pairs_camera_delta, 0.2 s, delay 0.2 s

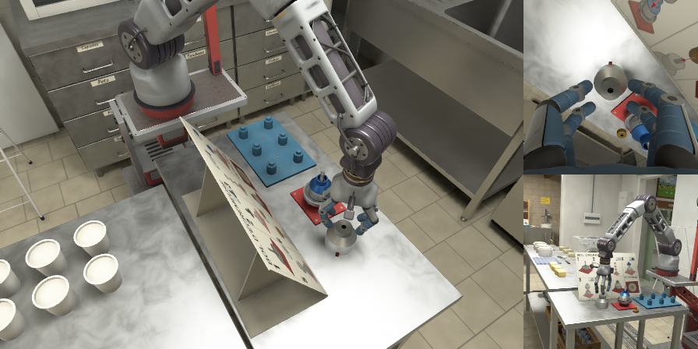R 189 102 840, 1 67 74, -96 -20 20, 50, tips 19 -33 146, 18 33 146, -18 32 146, -18 -32 147. Base. Camera 1657, -1 -66 -75

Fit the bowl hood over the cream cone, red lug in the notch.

position x=+1 y=+12 z=+17 rotation rx=+0.5 ry=-0.4 rz=+0.2 grip=-10 thumb thumb_x=+0 thumb_y=+5 thumb_z=+0 index index_x=+0 index_y=-5 index_z=+0 middle middle_x=+0 middle_y=-5 middle_z=+0 ring ring_x=+0 ring_y=+5 ring_z=+0 | base forward=+0 left=+0 turn_left=+0.0
